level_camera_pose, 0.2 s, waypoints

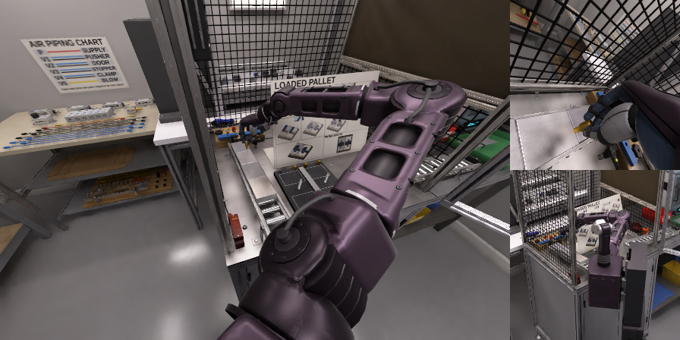R -27 332 505, -11 99 9, -81 -15 56, 3, tips 12 32 105, 21 49 106, 5 46 105, -8 35 47, -18 35 43. Base. Head -60 43. Camera 447, 0 68 73, 100 0 0
R493583376489599509419485556003t500500500i500500500m500500500r500500500l500500500 B500500500 E500500

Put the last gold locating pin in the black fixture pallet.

R512585364487597522410479538000t502511497i498492497m500497498
